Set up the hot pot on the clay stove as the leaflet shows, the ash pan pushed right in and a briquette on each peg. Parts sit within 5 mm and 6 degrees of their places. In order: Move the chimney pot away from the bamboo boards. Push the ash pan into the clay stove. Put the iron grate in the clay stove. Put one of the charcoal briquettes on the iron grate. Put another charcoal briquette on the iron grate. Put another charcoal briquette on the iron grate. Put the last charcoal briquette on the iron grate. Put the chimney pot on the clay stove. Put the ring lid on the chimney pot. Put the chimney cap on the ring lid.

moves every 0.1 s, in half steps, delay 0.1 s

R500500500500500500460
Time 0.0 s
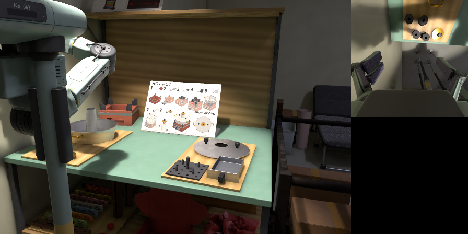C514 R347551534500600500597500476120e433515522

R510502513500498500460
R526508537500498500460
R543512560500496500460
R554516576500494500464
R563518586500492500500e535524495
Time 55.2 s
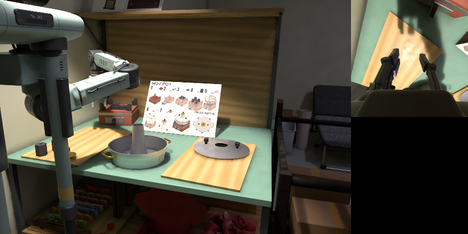C514 R397579623501600498596499527049e451534554

R459514400478482495500e498484496
R458514398477482493500e498496501
R459514400479482492500e490480502
R459514400481480491500e483464501
R458514398481482491500e479474507
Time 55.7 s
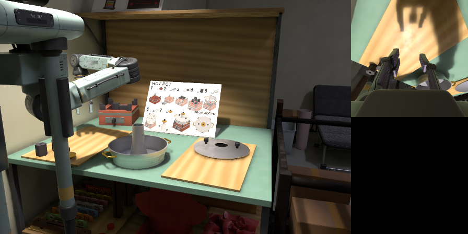C514 R385583596510598481590499543049e450527552

R457514396478482490500e477490517
R457512401480482489500e471496524
R458514403482482489500e466498527
R461516406482482490500e462502528
R463520409482484490500e459506532
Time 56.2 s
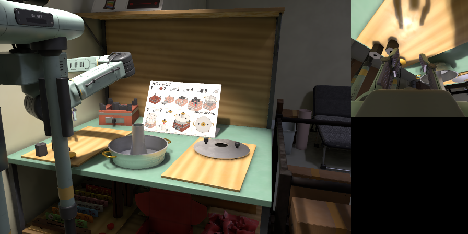C514 R374586570524592469581499558049e444523556

R470528430488488492500
R481534454491492495500
R489532476495496498500
R494524492
R497514499
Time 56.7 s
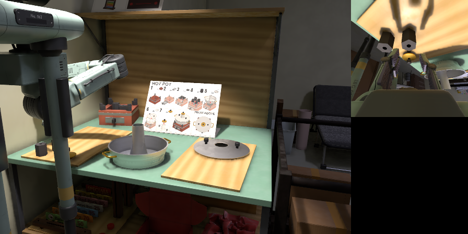C514 R368593554534587463575500567049e435526563

hold
hold
hold
R502522499
R502542499
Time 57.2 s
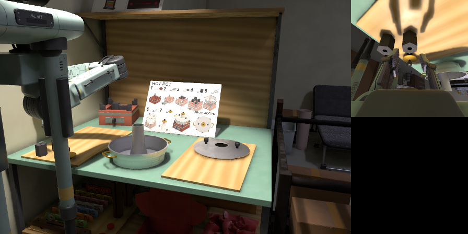C514 R367596553533587463575500567049e435527563

R502544499
R500534500500500500479e496514506
R500520500e493504503
R500508500
hold
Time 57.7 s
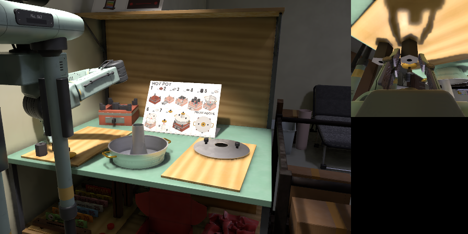C514 R368605553533586463575500567041e435532565

hold
hold
hold
R500478500
R502452504500498500500
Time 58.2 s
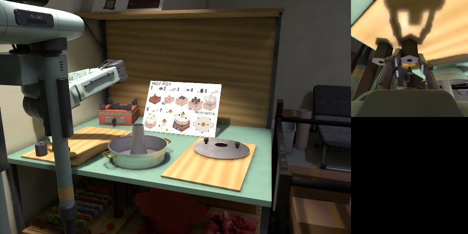C514 R368604553533587463575500566039e435531565

R506434523503488501500
R513432547503474503500
R521444576504460505500e503478492
R528462595505448506500e503470488
R530472605506444508500e503464483
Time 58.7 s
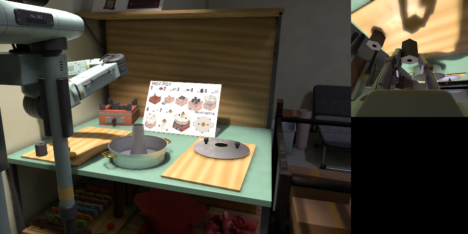C514 R371589565537589473558501581039e436525562

R532474609506442508500e509482487
R532476609503442507500e512498492
R530476609503440507500e513504494
R529476608502440505500e511504495
R529474608502442504500e509504496
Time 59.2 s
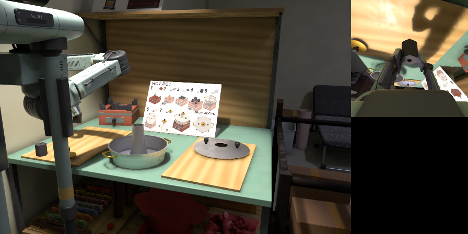C514 R380582594538592496508501600039e438522559

R530474609502442504500e507504497
R532476609503440501500e507504497
R532474609504440498500e504502498
R529474608504442498500e502502499
R528474610504440498500e500502500
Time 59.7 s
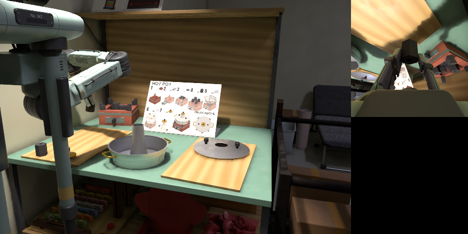C514 R388574623533593516455501590039e440523559

R530476609505440498500e500510504
R530474609506442495500e501522506
R529476608506442495500e494522511
R529482608509442496500e495518509
R529490608512442497500e494520511
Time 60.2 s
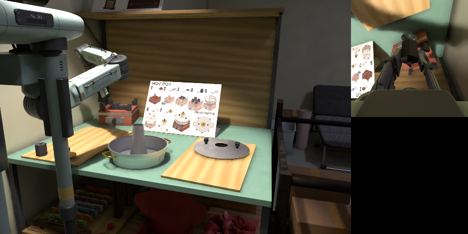C514 R396568652522592533416501554039e438526561

R528504606514442496500e495530513
R524522597514446496500e495538513
R519536575512460497500e495540513
R513542553511472499500e502538508
R506538528506484499500
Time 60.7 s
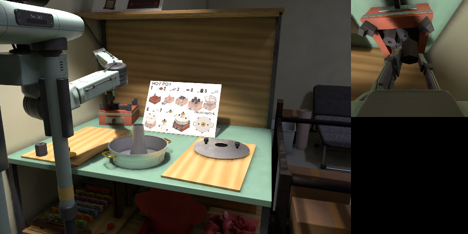C514 R403572676506588548401500512039e436534565

R502532510
R500518500
R500506500
hold
hold
R500514500501500502500
